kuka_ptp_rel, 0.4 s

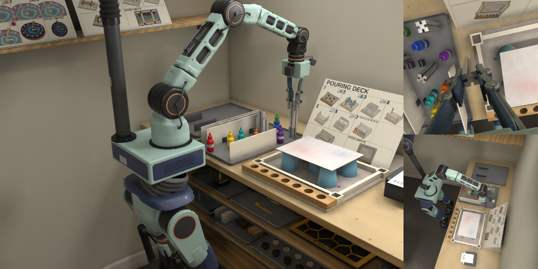R joints 3 39 0 76 1 66 -7, 612 -32 1067, -1 1 -100, 7 -100 -1, 23. Torso joints 428. Base. Camera -726 -1227 1647, 55 75 -37, 80 -60 -4

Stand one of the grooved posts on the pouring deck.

PTP_REL {A1 1.22, A2 9.41, A3 -0.65, A4 -8.16, A5 0.37, A6 -1.33, A7 0.52}
GRIP(12.0)
